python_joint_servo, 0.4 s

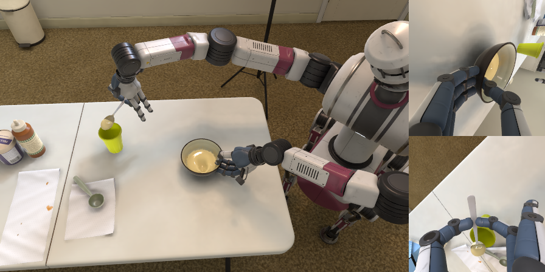R joints 148 56 70 40 84 93 56, 689 -699 161, 2 -27 -96, -26 93 -27, 3, tips 0 -15 128, 23 91 138, 0 5 131, -23 90 138. L joints 133 -10 75 83 75 35 37, 606 -311 56, 24 -66 -71, 24 -67 70, 2, tips 0 12 145, 23 -4 145, 0 -8 146, -23 -6 146. Torso joints 29. Camera 1088 12 967, -47 -39 -79, -66 75 2
right.servo_j([2.575, 0.986, 1.219, 0.703, 1.466, 1.617, 0.974])
right.gripper.move(0.003)
right.move_thumb(0.000, -0.015, 0.128)
right.move_index(0.023, 0.091, 0.138)
right.move_middle(0.000, 0.005, 0.131)
right.move_ring(-0.023, 0.090, 0.138)
left.servo_j([2.328, -0.181, 1.303, 1.450, 1.300, 0.602, 0.646])
left.gripper.move(0.002)
left.move_thumb(0.000, 0.012, 0.145)
left.move_index(0.023, -0.004, 0.145)
left.move_middle(0.000, -0.008, 0.146)
left.move_ring(-0.023, -0.006, 0.146)
torso.move(0.029)

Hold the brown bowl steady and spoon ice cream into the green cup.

right.servo_j([2.551, 0.844, 1.150, 0.519, 1.379, 1.607, 0.671])
right.gripper.move(0.000)
right.move_thumb(0.000, -0.011, 0.126)
right.move_index(0.023, 0.096, 0.134)
right.move_middle(0.000, 0.000, 0.127)
right.move_ring(-0.023, 0.090, 0.139)
left.servo_j([2.327, -0.177, 1.303, 1.455, 1.291, 0.598, 0.653])
left.gripper.move(0.000)
left.move_thumb(0.000, -0.002, 0.139)
left.move_index(0.023, 0.001, 0.143)
left.move_middle(0.000, 0.004, 0.140)
left.move_ring(-0.023, 0.000, 0.144)
